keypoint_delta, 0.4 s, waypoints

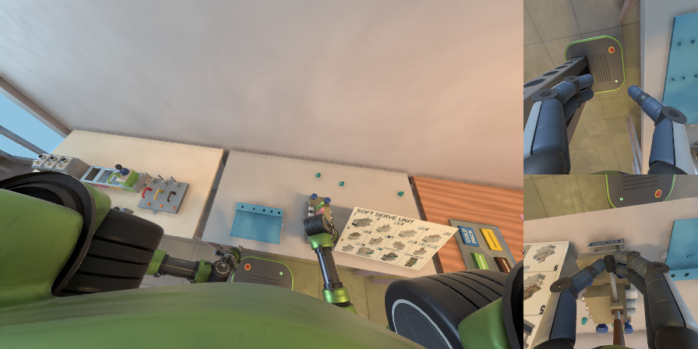R 272 869 154, 0 100 1, -98 0 19, 9, tips 0 -14 145, 12 12 146, -12 12 146. L -126 944 73, 0 100 0, 41 0 91, 48, tips 0 34 146, 12 -32 147, -12 -32 146. Base. Camera 1022, 0 86 51, 100 0 0

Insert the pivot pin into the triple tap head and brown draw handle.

R500500502491500501509500497t500512495i500488495m500491496 L500500501502500503498500495t500500500i500499500m500500500 B500500500
